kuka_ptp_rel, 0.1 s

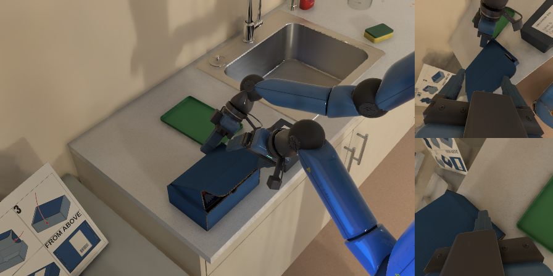R joints -2 29 54 43 -63 -37, 676 -55 72, 35 63 -70, 53 -75 -40, 0. L joints -29 -1 121 -10 -78 -47, 513 22 206, 67 -17 -72, -73 -33 -60, 85. Torso joints 845. Base. Camera 189 737 1049, 37 -60 -71, -87 -49 -3

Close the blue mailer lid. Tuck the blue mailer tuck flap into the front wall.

R: PTP_REL {A1 -0.01, A2 -0.06, A3 0.13, A4 -0.03, A5 -0.03, A6 0.05}
L: PTP_REL {A1 -0.37, A2 -1.51, A3 -0.92, A4 -0.95, A5 3.79, A6 0.86}
L: GRIP(84.7)
